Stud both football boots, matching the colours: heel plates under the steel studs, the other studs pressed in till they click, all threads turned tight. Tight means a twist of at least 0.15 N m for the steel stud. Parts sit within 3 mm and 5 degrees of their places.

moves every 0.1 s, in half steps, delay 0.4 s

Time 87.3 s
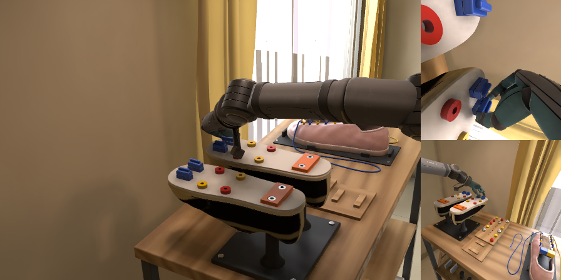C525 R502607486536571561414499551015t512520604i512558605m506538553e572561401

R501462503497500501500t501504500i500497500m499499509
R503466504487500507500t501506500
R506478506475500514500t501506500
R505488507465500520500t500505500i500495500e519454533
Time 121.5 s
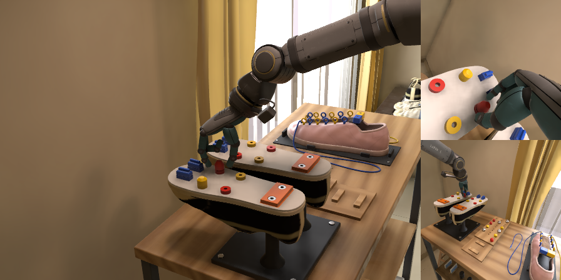C525 R497606455500600500401500514016t513519604i513559606m505536562e590535421

Rt500503499i501495498
Rt502513496i503485494m500500498
Rt503523491i505477489m500500497
Rt503526490i505475488
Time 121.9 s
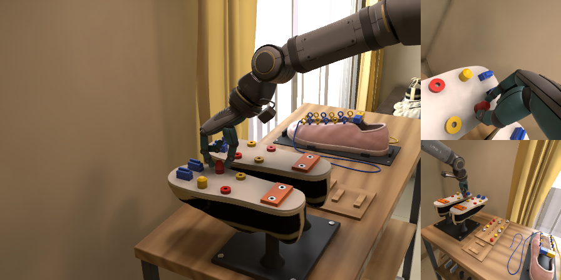C525 R497606455500600500401500514008t513523604i513553606m505537562e590535421

Rt503526490i505475488m500500497
Rt503525490m500500497
hold
Rm500500497
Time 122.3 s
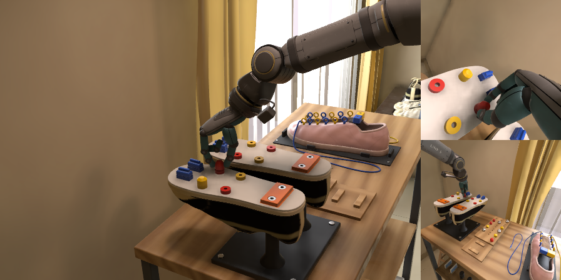C525 R497606455500600500401500514006t513525604i513550605m505537561e590536421

hold
hold
R502506501t505535481i508466478m500500498
R502510501t506540475i509461472m500500498
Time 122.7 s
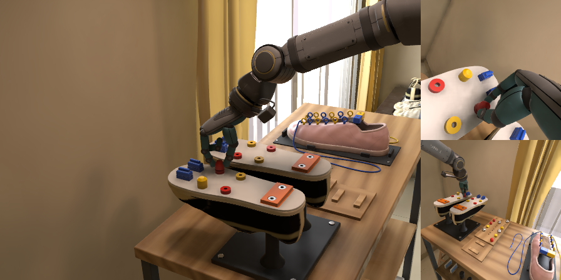C525 R497606455500600500401500514005t513526604i513550605m506537558e590535421

R502516501t507541474i510460471m500500498
R504522502i510459470m500501498
R504528502
R504532502
R502536501
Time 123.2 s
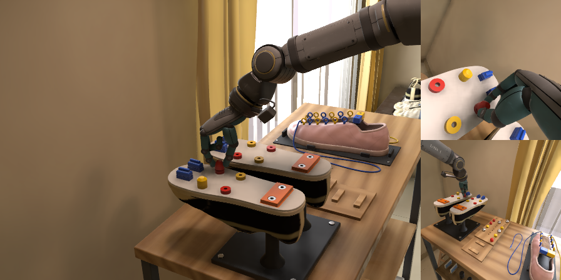C525 R497606455500600500401500514004t513527604i513550605m506537555e590535421

R502540501e490510497
hold
hold
Rt506537476
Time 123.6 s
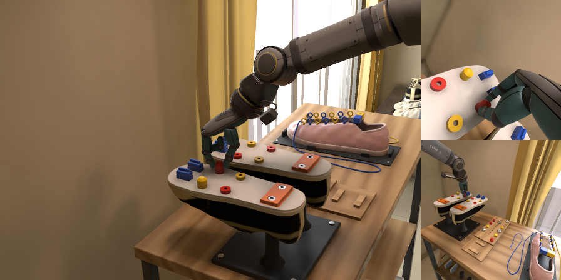C525 R498607455499600500401499514004t513529603i513552605m506538553e590535421

hold
hold
R497518501t502521491i505474489
R495502502t501500500i500499500
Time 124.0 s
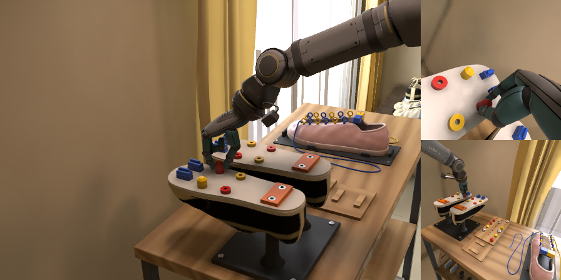C525 R498607455498600500401498514003t513530603i513553605m506538553e590536421

R495498502t500499500i500501500
R496498503t500500499i500502500
R499492502t500500499i500503500
R500484504t500500499i500503500
R503462515500498500500t500495501i500504500m500499504
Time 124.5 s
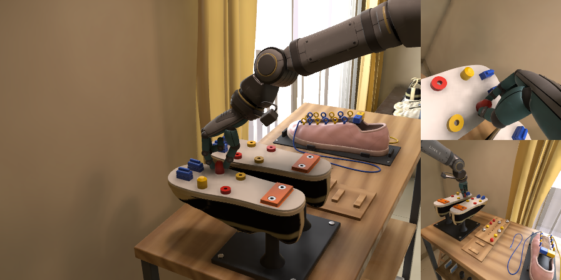C525 R497607455499600500401499514006t513527603i513553606m506538553e590536421

R513444532500496500500t500494502m500498506
R526448566500492500500t500495502m500499507
R539466600500486500500m500500505
R547486625498484499500m500500502
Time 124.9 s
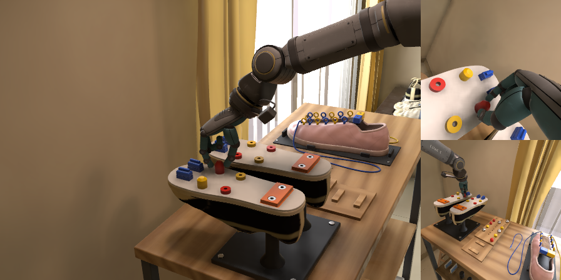C525 R497606455500600500401500514010t513525603i513557606m506538553e590536420

R552494636498482499500m500500502
R554498637500482500500
R556498638500482500500m500500502
R554506637500480500500
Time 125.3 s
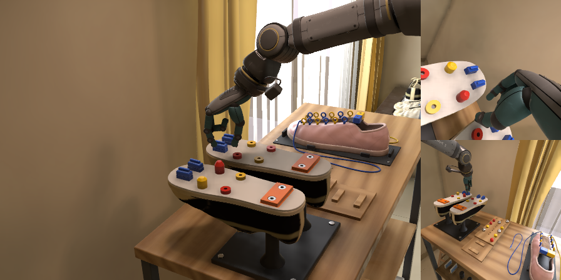C525 R501599465500600500400500509015t513520605i513559606m506536560e592535424

R550520631500480500500e484554585
R537556608500478500500e481562578
R525592581500480500500e479566568
R510620553500480500500e478568558
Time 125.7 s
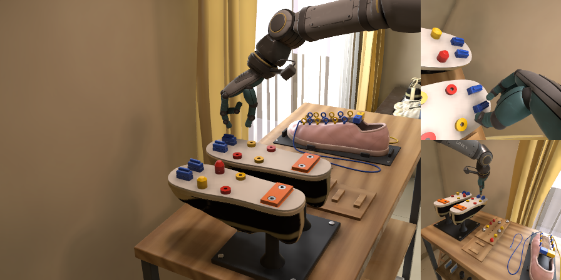C525 R509598486500600500400500499015t513520605i513559606m506536562e591538435

R502636535500482500500e479572552
R499640522500482500500e480576546
R498640517499482502500e482580542
R498622512
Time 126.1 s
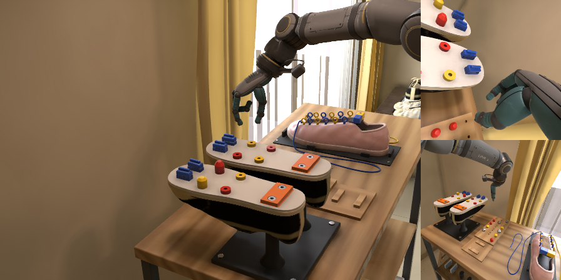C525 R515607503501600500401501488015t513520605i513559606m506536562e589547448

R498600508
R499564502
hold
hold
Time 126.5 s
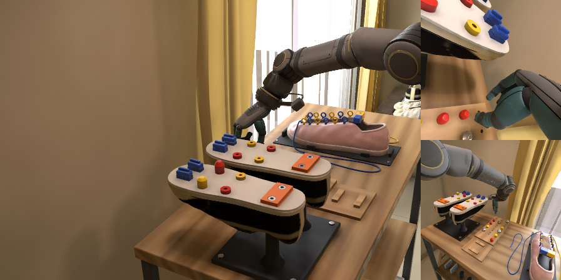C525 R514629507501600499403500478015t513520605i513559606m506536562e585558456

R502502501
hold
hold
R501508498
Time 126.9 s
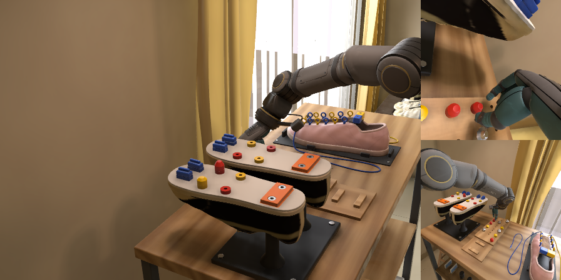C525 R514639508500600499403500476015t513520605i513559606m506536562e584566459

R500516496503500499500
R500524496
R500524496t500504500i500496500
R499518497t500506500i500494500
R500512500i500494500
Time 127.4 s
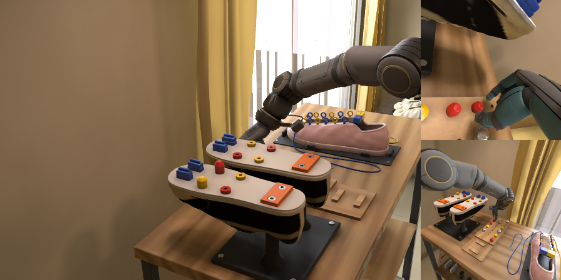C525 R514640508500600499403500476015t513520605i513559606m506536562e584566459

Rt499505500i500494500
Rt500505500i501493500
Rt500504499i501494499
Rt501512496i502488495m500500498
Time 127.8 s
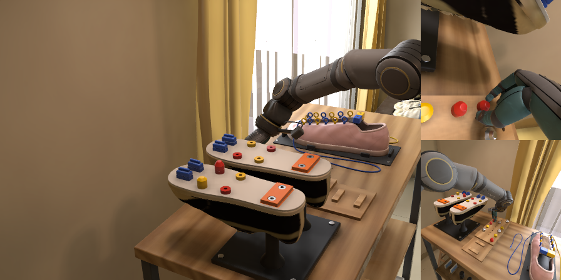C525 R514643507500600500403500476010t513523605i513555606m506536562e584566459

Rt502519493i503481492m500500497
Rt502520492i503480491
R500496500t503521492i504480492m500500497
R500494500m500500497
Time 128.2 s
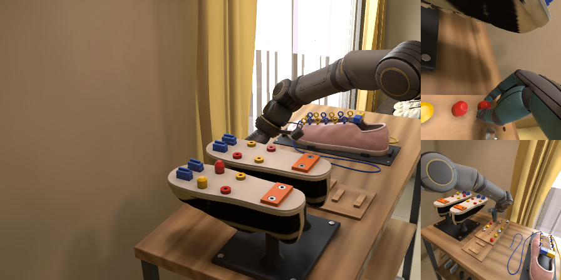C525 R514644507500600500403500476007t513525605i513552606m506536562e583567459

R500486500t502520493
R501474498i499479491m500500497
R505450496t506519493
R507424490t508513496i496485494m500500497
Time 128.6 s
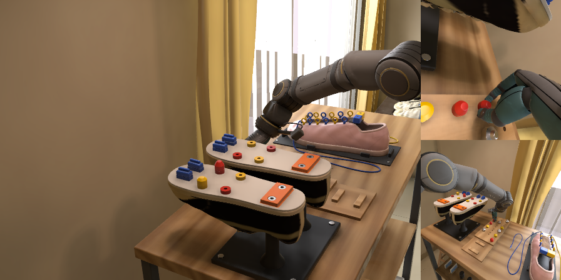C525 R514644507500600500403500476005t513527604i515552606m506536559e583567459

R511392488t509508498i499490497
R514368482
R515354481t502510497i501491497m500501499
R514350478i501490497
